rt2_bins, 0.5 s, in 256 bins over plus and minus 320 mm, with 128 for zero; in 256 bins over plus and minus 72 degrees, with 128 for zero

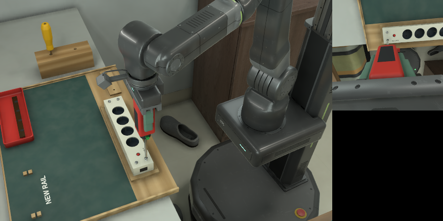R 535 86 213, 1 0 -100, -7 -100 0, 42. Camera 789 701 910, -32 -63 -71, -89 45 0

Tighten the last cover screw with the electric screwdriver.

0 128 128 127 128 128 128 181
